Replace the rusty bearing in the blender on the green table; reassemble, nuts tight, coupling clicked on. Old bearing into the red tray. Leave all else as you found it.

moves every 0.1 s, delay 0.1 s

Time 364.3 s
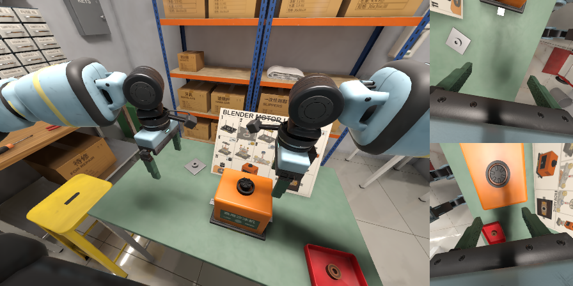C540 R543579304499600501531499595083e608523268 L468580322501600500469500405107e393530299 E512540

R542500479499500500511
R543500479
R543501480499500500509
R541502481
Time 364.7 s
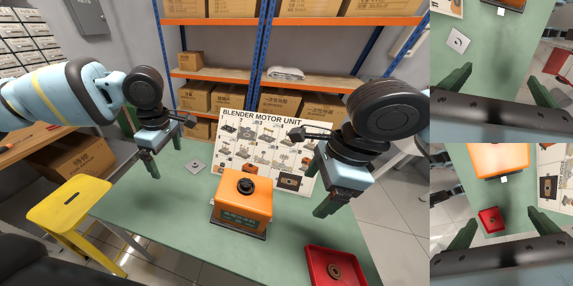C540 R564579294499600500531500595106e628526248 L468579322501600500469500405107e393530299 E512540

R537502483500500500504
R528502487e516506472
R519502491e509501481
R509501496e504500491
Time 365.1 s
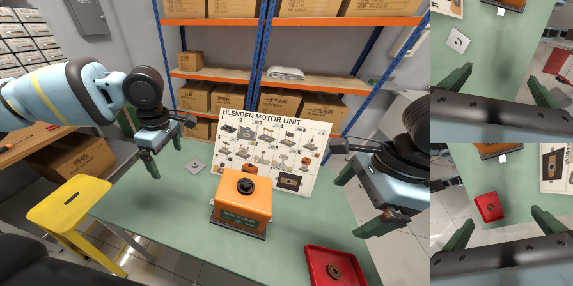C540 R576579288499600501531500595110e634529238 L467579322501600500469500405107e393530299 E512540

Re501500498
hold
R500500500
hold
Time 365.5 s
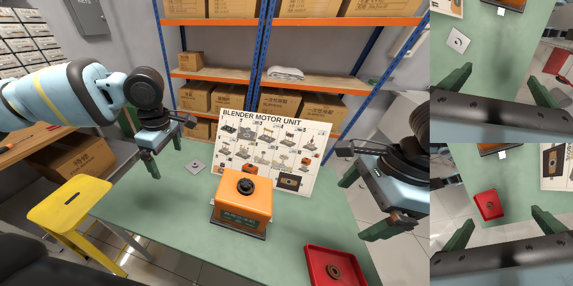C540 R578580288499600500531500595110e636529235 L468580322501600500469500405107e393530299 E512540

hold
hold
hold
hold
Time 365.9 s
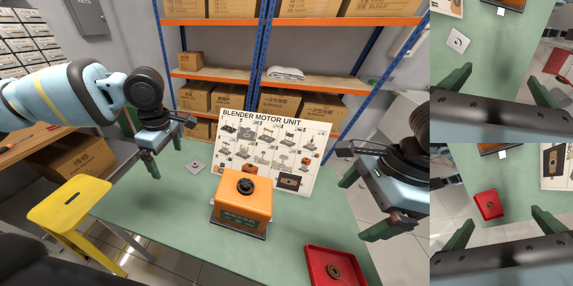C540 R578580287499600500531500595110e636529235 L468580322501600500469500405107e393530299 E512540

hold
hold
hold
hold
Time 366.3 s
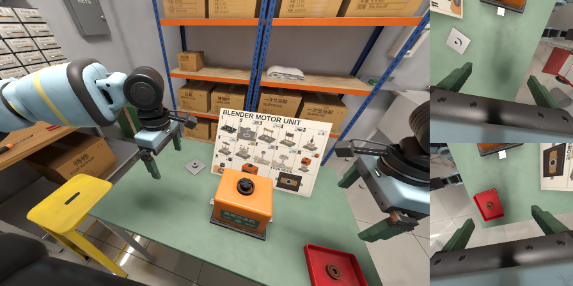C540 R578580287499600500531500595110e636529235 L468580322501600500469500405107e393530299 E512540

done
